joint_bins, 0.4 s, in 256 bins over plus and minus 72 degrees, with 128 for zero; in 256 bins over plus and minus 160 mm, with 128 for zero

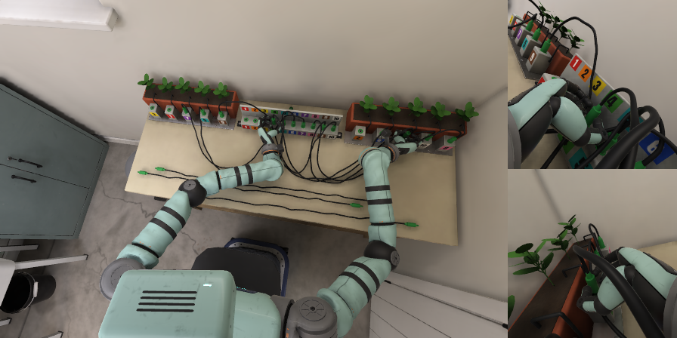R joints 45 49 -21 73 147 81 -55, 687 -513 79, 89 -17 -42, -19 -98 -2, 11, tips 15 23 90, 14 57 91, 5 37 62. L joints 77 6 -75 55 132 96 -20, 688 -47 67, 92 -37 -11, -37 -93 1, 13, tips 14 -22 91, 14 -58 92, 6 -36 62. Torso joints 215. Base. Camera 250 -139 940, 25 15 -96, 18 -98 -10

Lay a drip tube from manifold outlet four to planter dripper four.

128 130 129 132 129 132 125 35 128 128 128 128 128 128 128 128 128 131 131 126 132 131 131 126 37 128 127 128 128 129 128 128 128 128 128 128 128 128
